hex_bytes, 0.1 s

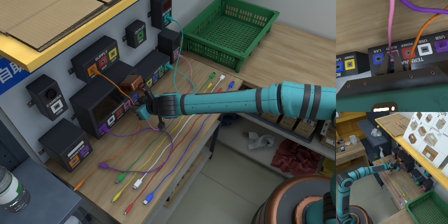R -138 852 715, -67 59 45, -56 0 -83, 11. Camera 906, 0 78 63, 100 0 0

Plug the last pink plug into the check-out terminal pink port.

7F680080B800800800FFF
